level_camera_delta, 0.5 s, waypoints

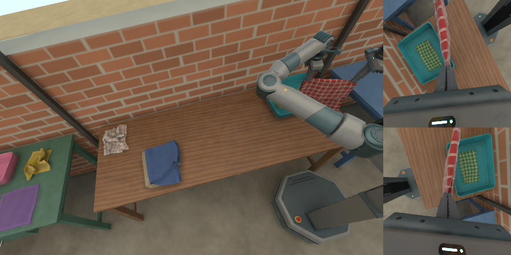R 834 794 787, -10 99 11, 17 -9 98, 3. L 599 795 827, 17 98 7, -15 10 -98, 3. Base. Camera 1198, -9 83 56, 99 11 0

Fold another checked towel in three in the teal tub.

R512498561507469501501 L509497497505467502501 B500500500
